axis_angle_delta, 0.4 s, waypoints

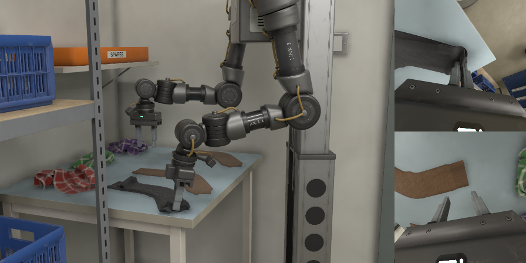R 445 -194 881, 0 0 -100, 93 -37 0, 50. L 315 254 799, 20 0 -98, -23 97 -5, 5. Base. Camera 243 1485 1236, 1 -98 -18, -100 -1 -1

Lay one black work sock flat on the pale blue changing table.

right position: 0.0 0.1 0.0
left position: 0.2 -2.1 2.2; rotation: 0.97 -0.23 -0.07 13.8
base: 0.0 0.0 0.0
